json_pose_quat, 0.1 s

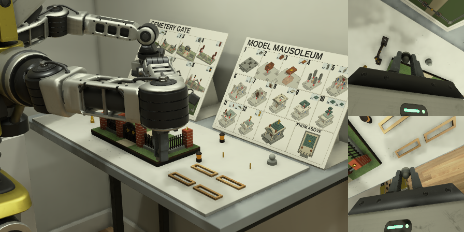R 295 -271 83, 0 0 -100, -25 -97 0, 24. L 542 103 81, 1 0 -100, 24 -97 0, 24. Base. Camera -445 -1271 618, 58 74 -33, 78 -63 -3
{"right": {"position": [0.295, -0.271, 0.083], "rotation": [0.000, -0.992, 0.127, 0.000], "gripper": 0.024}, "left": {"position": [0.542, 0.103, 0.081], "rotation": [0.002, -0.993, -0.120, -0.004], "gripper": 0.024}, "base": [0.000, 0.000, 0.000]}

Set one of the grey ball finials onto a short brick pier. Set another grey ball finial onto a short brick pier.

{"right": {"position": [0.308, -0.253, 0.101], "rotation": [0.000, -0.999, 0.035, 0.000], "gripper": 0.000}, "left": {"position": [0.518, 0.104, 0.099], "rotation": [0.003, -0.982, -0.189, 0.001], "gripper": 0.000}}
